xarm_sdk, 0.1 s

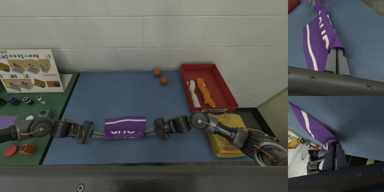R 345 -17 839, -2 83 -56, -69 -42 -59, 5. L 331 228 840, 3 -83 -56, -71 38 -59, 4. Base. Head 0 54. Camera 123 0 1509, 58 0 -81, 0 -100 0
right.set_servo_cartesian([344.5, -16.8, 839.3, -133.9, 35.4, -27.7])
right.set_gripper_position(35)
left.set_servo_cartesian([331.4, 228.2, 839.5, -133.8, -35.4, -149.2])
left.set_gripper_position(28)
base.move(0.0, 0.0, 0.0)
head.move(-0.1, 54.4)

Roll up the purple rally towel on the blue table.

right.set_servo_cartesian([340.2, -17.1, 836.1, -135.6, 34.4, -28.3])
right.set_gripper_position(151)
left.set_servo_cartesian([328.3, 228.1, 836.5, -135.4, -34.2, -148.6])
left.set_gripper_position(143)
base.move(-0.2, 0.0, 0.0)
